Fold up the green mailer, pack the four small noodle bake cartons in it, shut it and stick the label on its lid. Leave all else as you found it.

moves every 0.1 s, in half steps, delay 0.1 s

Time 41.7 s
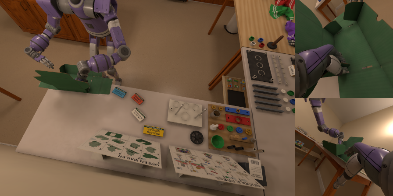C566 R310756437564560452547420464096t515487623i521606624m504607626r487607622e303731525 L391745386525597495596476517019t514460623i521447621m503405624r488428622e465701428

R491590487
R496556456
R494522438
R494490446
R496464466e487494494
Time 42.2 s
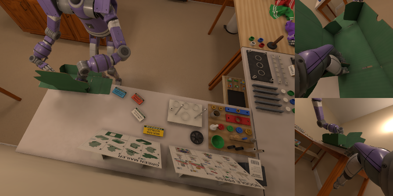C566 R307771430565557449545418465096t515487623i521606624m504607626r488607622e305734511 L391745386525597495596476517019t514460623i521447621m503405624r488428622e465701428

R493440475504500499500e482490510
R490424471507498495500
R492420467514494489500
R498422470520494486500
R522422477520496486500
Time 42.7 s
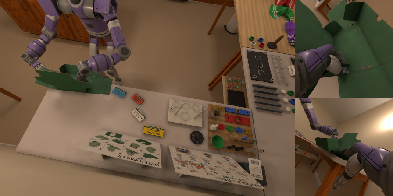C566 R305754422569558456542419459096t515487623i521606624m504606626r488607622e300731509 L391745386525597495596476517019t514460623i521447621m503405624r488428622e465701428

R546426487518500486500
R567434497519502482500
R574444502518506478500i500502499
R578460505517508480500i501503499e523510544
R583474506511508486500e525510544
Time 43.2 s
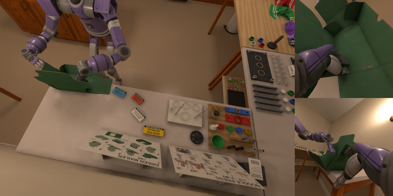C566 R320736421576554464529422445096t515487623i520604625m504607626r488607622e301731515 L391745386525597495596476517019t514460623i521447621m503405624r488428622e465701428

R585486506509506492500i501503499e532512537
R586492502505506495500e534514528
R583498496504504497500i501500500
R576500493502502498500
R561500490i502499500
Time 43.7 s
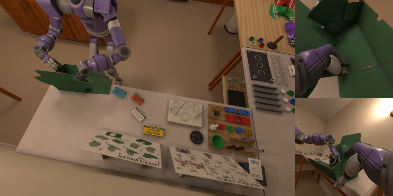C566 R341733422577552463521424438096t515487623i521607623m504607625r488607622e308734524 L391745386525597495596476517019t514460623i521447621m503405624r488428622e465701428

R545500481500496500500m501499500
R522494457500486502500i501499500
R504488438505480503500i499499500
R499490441520482510500i499500501
R504498456538490517500t499502501
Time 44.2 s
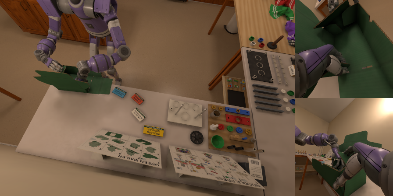C566 R349731413580553472527426439096t517486623i522606624m505607625r488607622e308735514 L391745386525597495596476517019t514460623i521447621m503405624r488428622e465701428

R508504468554496524500
R508508476559498529500t498504501m499499500
R495514487540492537500r499499500
R485518495516480540500t499506502
R484518491493474538500t499506502r498499500
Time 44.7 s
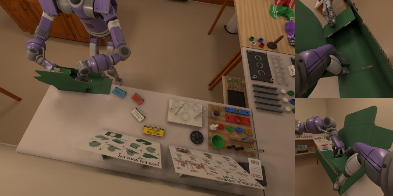C566 R349733409564577502547463420096t515486622i521606624m504606625r489608621e292723497 L391745386525597495596476517019t514460623i521447621m503405624r488428622e465701428

R489518484483474536500t500502501m500501500r497497500
R495516485483482526500t500498499
R498512488489490518500r496498500
R498508492496496509500
Rt501500500r496499501
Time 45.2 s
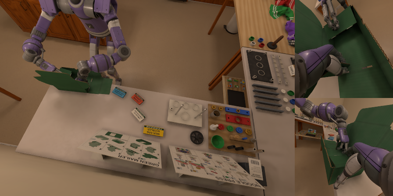C566 R346737406543590501568469433096t514488623i521606624m504607625r488607621e290719489 L391745386525597495596476517019t514460623i521447621m503405624r488428622e465701428

hold
hold
Rr497498501
hold
Rt500504501i500496501m500498500r498498501
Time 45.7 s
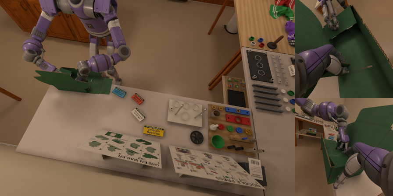C566 R346737406542591501568469434096t516488623i521606624m504607625r487607621e290719488 L391745386525597495596476517019t514460623i521447621m503405624r488428622e465701428

R497510496487490505500t499510501i500489501m500493500r500499500
R493518495465476511500t499515501i500485501m500488500
R486518492450466516500t500512501i500487500m500488500r501499500
R481512487447462518500i500488500m500500501
R484502483449464518500i500501500m500503500
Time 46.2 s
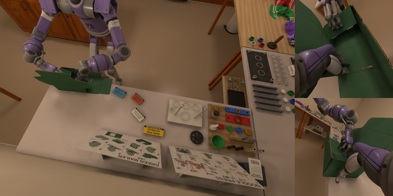C566 R344739404536592483581461457076t515504627i521592625m504597625r487606621e290720490 L391745386525597495596476517019t514460623i521447621m503405624r488428622e465701428

R488496480449464518500t500501498m500505500
R496494480447464518500t500507499
R502496481447464518500t500510500
R506502489463476517500t500510500
R507504497483494518500t500510500
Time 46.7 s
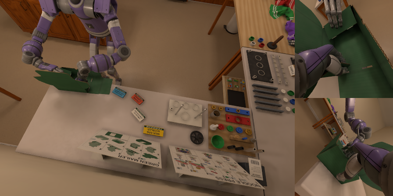C566 R342738399532582452594466504072t515512625i521595625m504601625r488606621e292720488 L391745386525597495596476517019t514460623i521447621m503405624r488428622e465701428

R508508500499506518500t500510500
R509512502503510518500t500510500
R506514501503510516500t500502499i500494501m500498500r500499500
R504514501501508514500t500500499i500493501
R500512500500506512500t500502499i500492501m500495500r500498500
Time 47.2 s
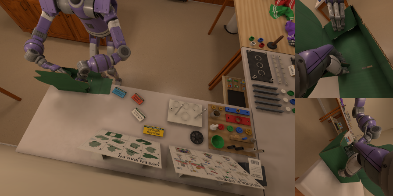C566 R343740400517585449598481500059t515523624i521593625m504601625r488605621e291720488 L391745386525597495596476517019t514460623i521447621m503405624r488428622e465701428

R494512501502506510500
R492510500t500502500
Rt500501500i500496500r500498500
R500504498t500501500m500499500
hold
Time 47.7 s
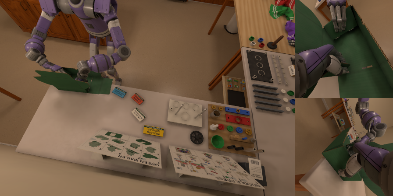C566 R342742400511586449599486497052t515525624i520588626m504596625r488603621e290719489 L391745386525597495596476517019t514460623i521447621m503405624r488428622e465701428

Rt500501500i500496500m500498500r500498500
Rt500501500i501490500m500490500r500490500
Ri501484500m500485501r499482502
Rr498482501
Rm500488501r499484500
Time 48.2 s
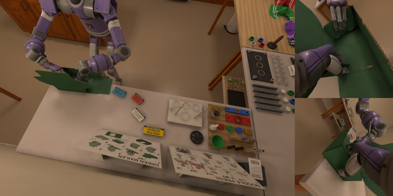C566 R343742400511586449599486497041t516526624i521580626m504584626r487589623e290720489 L391745386525597495596476517019t514460623i521447621m503405624r488428622e465701428

Rm500488500r500485499
Rm500487499r501487499
Rm500489499r501489499
Ri500495499m500489498
Ri500493499m500487497
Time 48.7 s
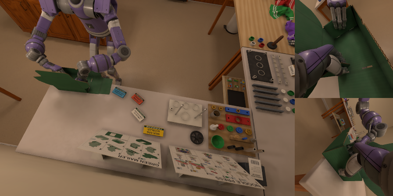C566 R343742400510586449599486497030t516527624i521574626m504570626r487567621e290720489 L391745386525597495596476517019t514460623i521447621m503405624r488428622e465701428

R497500496i500492499m500487497r500499500
Ri500493499m500489497
hold
hold
hold
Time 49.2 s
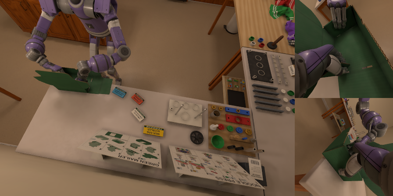C566 R343742400510586449599486497022t516527624i521565625m504562626r488566621e290720489 L391745386525597495596476517019t514460623i521447621m503405624r488428622e465701428

R498506492513504504500t499501501i500499501m500499500r500497500 L509530504506502491500m502492501
R497512486525508505500t499502501i500498501r500496500 L509532504507502493500m503491501
R497516484532510506500t500503501i500503501r500496500 L509532504505500495500m504489501
R497518484532510506500t500505500r500496500 L507532507505500495500m505490501
R498512488521508504500t500502499i499497499r500495500 L507532505505502495500m506491501
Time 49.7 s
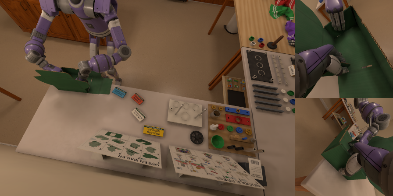C566 R343744399506593464599490490022t515528625i521567626m503564626r487562621e292718483 L392746386523597495596478517020t515460623i521447621m504403624r488428622e466701429

Rt501516495i499488497m501492497r500498499 L505532505507502495500m506492501
R495508497t503532487i499479493m501488495r501495498 L505532505507502495500
Rt505542479i499476490m501484493r501493498 L505532505505502495500
R493506497501500496500r501494498
R493504497500498492500i499479491 L505530505507504493500
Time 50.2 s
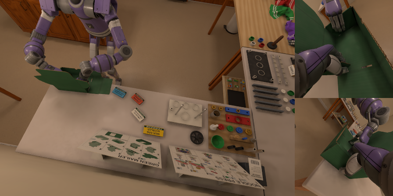C566 R342745398504595470599492488012t515533623i520559624m504560624r488559621e293717479 L392746386520598494597481518020t516460623i521448620m504403624r488428622e467702430

R499498496498496488500t505534482i500486494m501491496r500495498
R501494496498496488500 L505530505
R499494496498498488500
R499492496498498488500
hold
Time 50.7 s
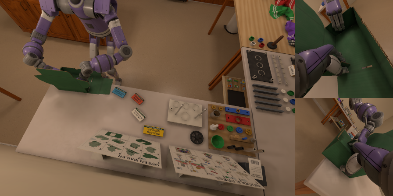C566 R341745399513594469598483491004t515538622i520556623m505557624r488558621e292718481 L392746386519598494597482517021t515460623i521448621m507401623r488428622e468702430

hold
R502502491485502505500t503529486i500486494m500491496r501494498
R502512489472504512500t502522491i500490497m500494498r501495498
R500518492471504510500t501517494i500494498m500495498
R500524492478502504500t501513496i500495499m500496499r500495498
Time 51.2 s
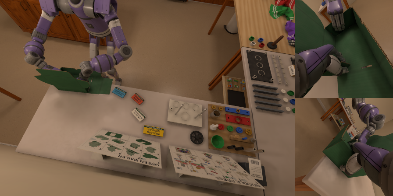C566 R341745398509590458599486492004t516538622i520556624m504557624r488558621e292719484 L392746386519598494597482517021t515460623i521448621m507400623r488428622e468702430

R500530490486502503500t500510497i500496499
R500532492490502502500t500509497i500498499m500497498r500496498
Rt501510497i500497499m500498499r500499500
Rt501509497
Rt501508497i500498499r500500501
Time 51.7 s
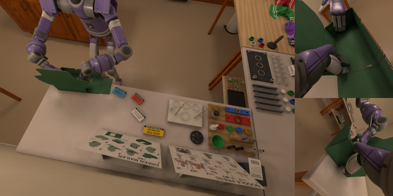C566 R341747397508586449599487492005t515537622i521557624m504557624r488558621e292721489 L392746386519598494597482517021t515460623i521448621m507400623r488428622e468702430

Rt501508498r500499500
R499526494m500499499
R499518494502500500500t501504499i500499500m500499500r500499500
R499504494509500502500t500501500i500500501m500500501r500500499
R501486496517502505500t500499500i500501500m500501500r500501500
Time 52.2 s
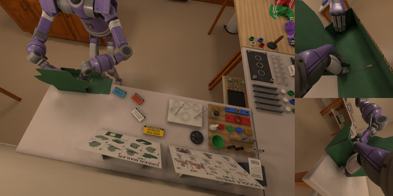C566 R341747397507587452599487491006t515536623i521557624m504558624r487559622e292721488 L392746386519598494597482517021t515460623i521448621m507400623r488428622e468702430

R502464498528504507500t500498500i500501500m500501500r500502500
R496440501542504506500t500498499i500502499m500502499r500503500
R482424503558504507500t500498500i500503500m500503500r500503500
R472420503554502506500t500490501i500511501m500511500r500511500
R468432504531502504500t500484502i500518501m500517500r500511500 Lm494502504
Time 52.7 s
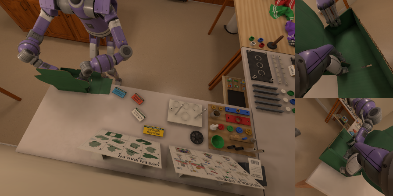C566 R339734399501599486599497486016t515533622i521564625m504565626r487565622e292712473 L392746386519598494597482517022t515460623i521448621m507399623r488428622e468702430

R470456504t500484501i500519499m500517498r501515499 Lm492507505
R478490502t500489501i500512500r500511500 Lm492508505
R487520498502500500500t500494500i500502500m500503500r500505500 Lm492508504
R495534497i500496501m500497501 Lm492507504
R499532496 Lm495505504
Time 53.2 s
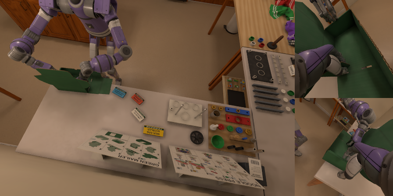C566 R334729401500600495599500485052t515515624i521582625m504582624r487581622e290706468 L391746386518598494597483515020t514461623i521448621m501404625r488428622e468702430

R500528498i500497500
R496514499
R495490497m500499503
R495468507496508501500i500497500
R498450523484524491500
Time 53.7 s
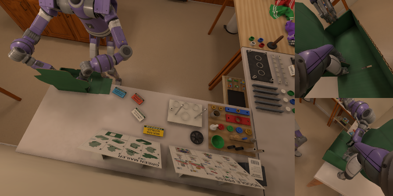C566 R334729401501600495599499485051t515515624i521580625m504581625r487580622e291707468 L391746386518598494597483515019t514461623i521448621m499406626r488428622e468702430

R494454530485538485500i500500501m500500499
R487470515501544484500i500501500
R477484498519548480500
R466490490531550472500
R457496490538548466500
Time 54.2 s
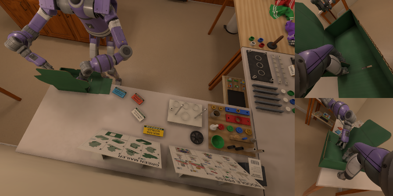C566 R331719405511599493585486450050t515515624i521579625m504579625r487580622e284708479 L391746386518598494597483515019t514461623i521448621m499407626r488428622e468702430

R451496489541548459500
R453498487543548457500
R456502484541548457500
R464504483537548458500
R474504481532548463500
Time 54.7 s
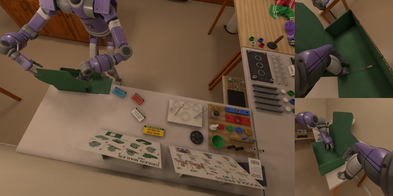C566 R320717403549586515549487414050t515515624i521579625m504579625r487580622e283708483 L391746386518598494597483515019t514461623i521448621m499407626r488428622e468702430

R482506459526550466500
R484508419518556468500
R488510384514560469500
R490508365511560471500
R501508380506548478500
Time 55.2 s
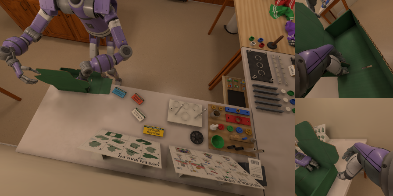C566 R316718384577564498500497400050t515514624i521579625m504579625r487580622e286711481 L391746386518598494597483515019t514461623i521448621m499407626r488428622e468702430

R518506415502530487500
R535504461501514496500
R548500495
R550500527
R543500555
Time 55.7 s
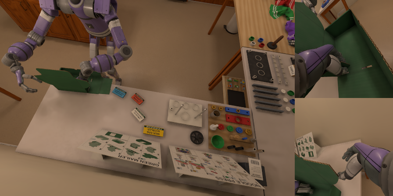C566 R324718370581557484480500402049t514515624i521579625m504579625r487580622e294714472 L391746386518598494597483515019t514461623i521448621m499407626r488428622e468702430

R549500562
R561500551t502498501
R572500525t503496501
R579502499
R565502487t504494501
